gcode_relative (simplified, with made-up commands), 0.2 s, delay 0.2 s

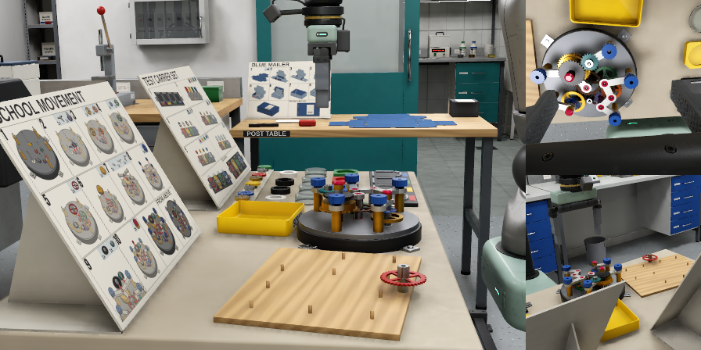R 453 158 229, 0 0 -100, 0 -100 0, 110. Base. Camera 410 1400 337, 12 -97 -19, -99 -12 -2

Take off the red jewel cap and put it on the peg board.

M100 (base) 0.0 -2.2 0.0
